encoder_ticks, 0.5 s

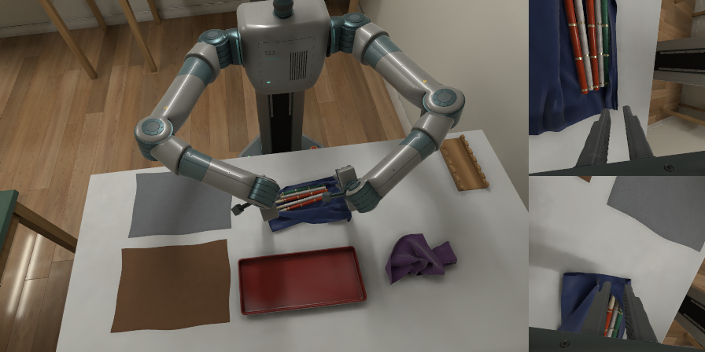R joints 96 28 -100 90 -67 92 -41, 568 -134 933, -34 0 -94, -92 -21 33, 21. L joints 96 24 -106 83 130 -99 -22, 517 125 935, -64 0 -77, -75 -21 62, 21. Torso joints 664. Base. Camera 1057 -133 1934, -51 1 -86, 11 99 -6
3146,2367,908,3074,1285,3099,1577,21,3137,2324,839,2998,3525,925,1802,21,664,0,0,2048

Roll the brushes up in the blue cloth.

3183,2398,909,3158,1189,3038,1628,24,3193,2355,844,3070,3424,1005,1831,21,664,0,0,2048
